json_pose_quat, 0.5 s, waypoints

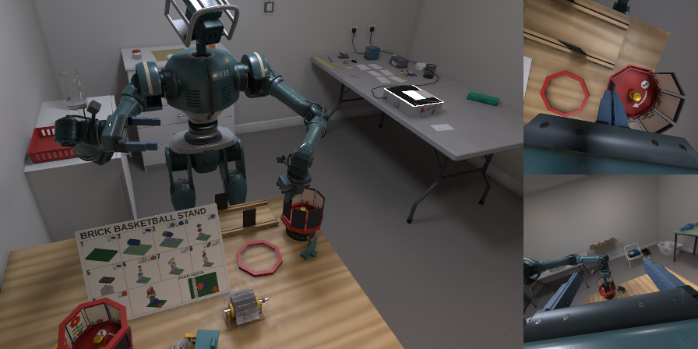R 542 -254 1313, 21 97 -7, 97 -22 -5, 110. L 496 183 947, -25 -4 -97, -9 100 -2, 2. Base. Camera 1436 -318 1789, -76 32 -57, 36 93 3
{"right": {"position": [0.542, -0.254, 1.313], "rotation": [0.440, -0.581, -0.445, -0.522], "gripper": 0.110}, "left": {"position": [0.496, 0.183, 0.947], "rotation": [0.127, 0.041, -0.991, 0.014], "gripper": 0.002}, "base": [0.000, 0.000, 0.000]}

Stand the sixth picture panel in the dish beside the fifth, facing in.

{"left": {"position": [0.497, 0.185, 0.934], "rotation": [0.129, 0.039, -0.991, 0.013], "gripper": 0.000}}
